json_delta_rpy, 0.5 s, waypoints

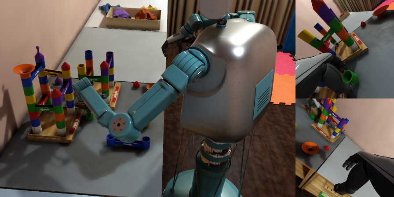R 460 -251 899, 0 0 -100, 87 50 0, 57, tips 15 11 124, 21 82 126, 4 83 126. L 523 323 792, -1 0 -100, -77 64 0, 46, tips 15 -17 124, 21 -78 125, 4 -78 125. Base. Camera -381 1066 1663, 50 -66 -57, -78 -63 4

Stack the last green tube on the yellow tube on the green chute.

{"right": {"grip": 0.60, "thumb": {"thumb_x": 0.0, "thumb_y": -0.8, "thumb_z": -0.1}, "index": {"index_x": 0.0, "index_y": -0.4, "index_z": 0.0}, "middle": {"middle_x": 0.3, "middle_y": 0.2, "middle_z": -0.1}}, "left": {"position": {"x": -0.2, "y": -0.1, "z": -19.1}, "rotation": {"roll": 0.0, "pitch": -0.1, "yaw": 0.0}, "grip": 0.31, "thumb": {"thumb_x": 0.1, "thumb_y": -7.1, "thumb_z": 0.0}, "index": {"index_x": 0.0, "index_y": 9.8, "index_z": 0.0}, "middle": {"middle_x": 0.0, "middle_y": 9.8, "middle_z": 0.0}}, "base": {"forward": 0.0, "left": -0.1, "turn_left": 0.0}}
